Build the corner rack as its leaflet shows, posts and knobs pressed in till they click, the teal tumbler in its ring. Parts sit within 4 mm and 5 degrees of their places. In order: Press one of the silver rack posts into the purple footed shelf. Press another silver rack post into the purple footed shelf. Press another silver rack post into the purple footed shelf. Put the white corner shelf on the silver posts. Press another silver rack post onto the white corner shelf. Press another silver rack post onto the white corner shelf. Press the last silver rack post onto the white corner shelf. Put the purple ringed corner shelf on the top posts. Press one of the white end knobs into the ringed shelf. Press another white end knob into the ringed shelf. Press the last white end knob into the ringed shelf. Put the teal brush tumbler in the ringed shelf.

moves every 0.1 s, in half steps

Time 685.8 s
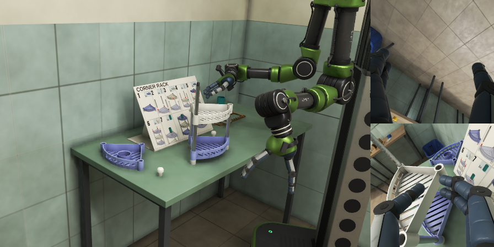C520 R534604639431543441452535581022t500479645i512519646m488519646e642570653 L570629486473594481596525488126t500575645i512426647m488426647e636569552

R537546634510542449500
R537550636510542451500
R539552636510544451500
R539554636510544451500
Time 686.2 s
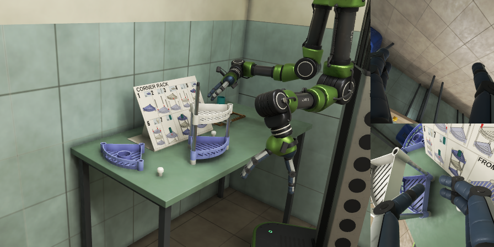C520 R540612660435564459482540590022t500479645i512519646m488519646e645570652 L570629486473594481596524488126t500575645i512426647m488426647e636569552

R537554636510544451500
R535554635510542451500
R535554633508542449500
R533554633508542449500
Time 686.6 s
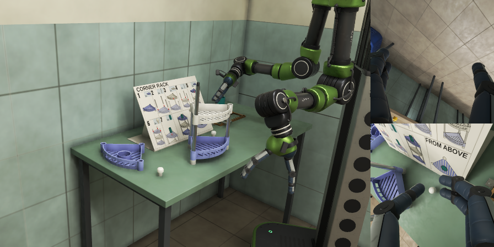C520 R546621682447581476514536592022t500479645i512519646m488519646e643570655 L570628486473594481596525488126t500575645i512426647m488426647e636569552

R533554631508542449500
R531554629509542447500
R531554625511542447500
R530554623511542447500
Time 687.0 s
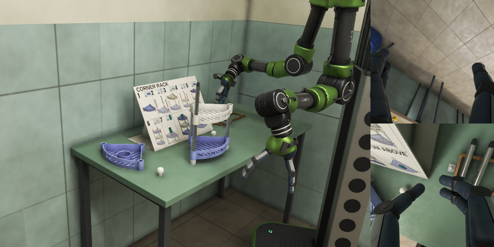C520 R551631703469594489543524587022t500479645i512519646m488519646e637569662 L570628486473594481596525488126t500575645i512426647m488426647e636569552

R530554619511540447500
R527558611510536451500
R524562594510530457500
R520566570509522469500
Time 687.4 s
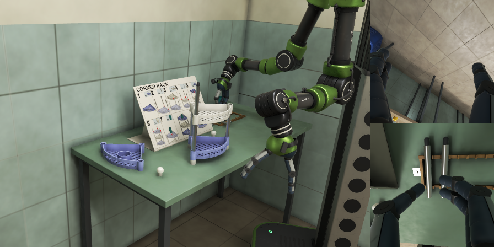C520 R556641720493600497563507577022t500479645i512519646m488519646e628566672 L570628486473594481596525488126t500575645i512426647m488426647e636569552

R514562543508514479500
R510544521505508488500
hold
hold
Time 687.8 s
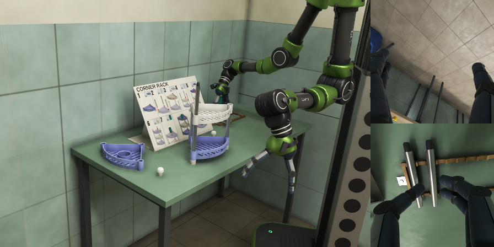C520 R557647724500600499567500574022t500479645i512519646m488519646e624564677 L570628486473594481596525488126t500575645i512426647m488426647e636569552

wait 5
R500498498
hold
hold
R500518498
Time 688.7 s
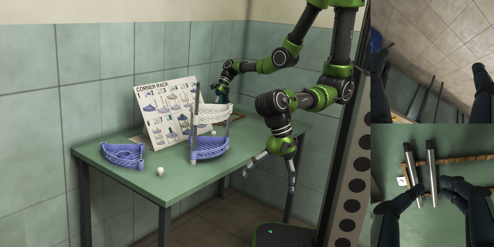C520 R557648724500600500567500574022t500479645i512519646m488519646e624564677 L570628486473594481596525488126t500575645i512426647m488426647e636569552

R502536498
R502550498
R502550500
R500544500
